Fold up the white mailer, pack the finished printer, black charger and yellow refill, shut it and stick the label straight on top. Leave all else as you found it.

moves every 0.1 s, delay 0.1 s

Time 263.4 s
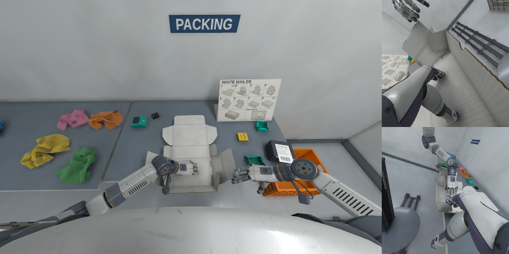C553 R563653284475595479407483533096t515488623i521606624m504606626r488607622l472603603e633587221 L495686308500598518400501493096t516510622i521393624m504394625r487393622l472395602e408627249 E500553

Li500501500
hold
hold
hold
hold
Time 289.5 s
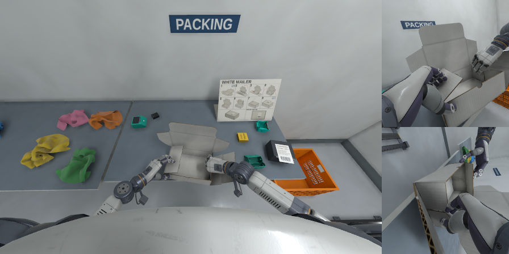C553 R531676319501579562400504497000t515538624i519551625m504550624r487547620l473550610e611619237 L474666307564574520465551422067t517494625i521414626m504411625r487417621l472416609e402619208 E500553

L502505503494518504500
L501504503491517506500
L501501502488514509500
L500498501486511511500
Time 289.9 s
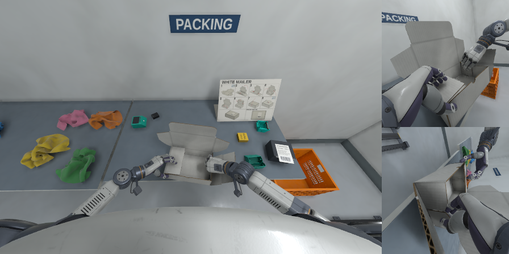C553 R530676319501579562400504497000t515538624i519551625m504550624r487547620l473550610e610619237 L474666307560580500446540426066t517494625i521414626m504412625r488416622l472416609e391615224 E500553

L500496501485509511500r500502500
L500496502485509512500
L500496504486510513500t499502500i500498500m500499500r500495500l500493499
L499497506488511513500i500497500
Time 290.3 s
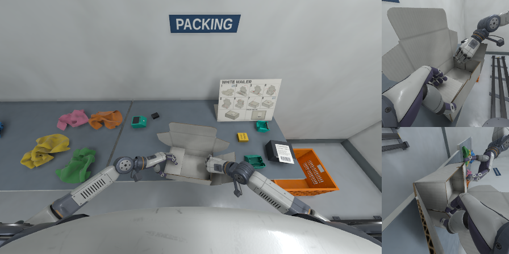C553 R530676319501579562400504497000t515538624i519551625m504550624r487547620l473550610e610619237 L473664307544587478432516428065t515493625i521414626m504412625r488415621l472415609e385611239 E500553

L499498507491512513500r500494500
L499500506495509509500r499494500
Lt500501500r498494500
Rm500499500
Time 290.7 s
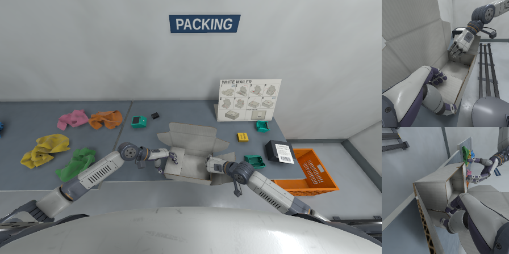C553 R530676319501579562400504497000t515538624i519551625m504550624r487547620l473550610e610619237 L472663308531589467423503436069t515495625i521411626m504411625r489412621l472409608e386611248 E500553

R500500501500500500500 L500500501500500500500r498495501
Lr498496501
hold
hold
